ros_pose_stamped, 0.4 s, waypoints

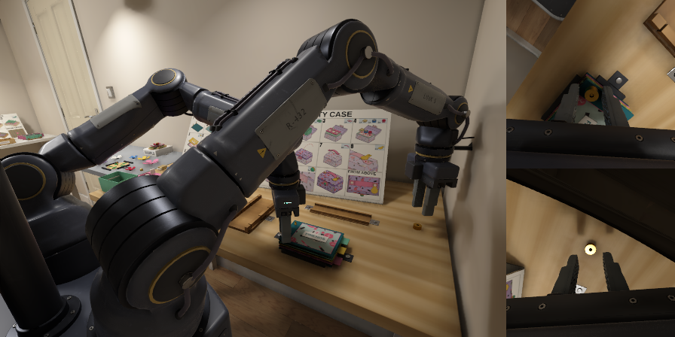R 582 -468 63, 0 0 -100, -87 -50 0, 32. L 363 -208 40, 0 0 -100, 82 57 0, 30. Base. Camera -58 -430 369, 77 54 -33, 55 -83 -7
right_pose: {position: {x: 0.5815, y: -0.4680, z: 0.0628}, orientation: {x: -0.866, y: 0.500, z: 0.001, w: 0.002}}
right_gripper: {position: 0.0316}
left_pose: {position: {x: 0.3631, y: -0.2083, z: 0.0399}, orientation: {x: -0.465, y: -0.885, z: -0.002, w: 0.001}}
left_gripper: {position: 0.0297}
base: {forward: 0.0000, left: 0.0000, turn_left: 0.000}

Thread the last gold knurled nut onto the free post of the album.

right_pose: {position: {x: 0.5807, y: -0.4660, z: 0.0330}, orientation: {x: -0.866, y: 0.500, z: 0.002, w: 0.002}}
right_gripper: {position: 0.0276}
left_pose: {position: {x: 0.3640, y: -0.2078, z: 0.0536}, orientation: {x: -0.465, y: -0.885, z: -0.002, w: 0.001}}
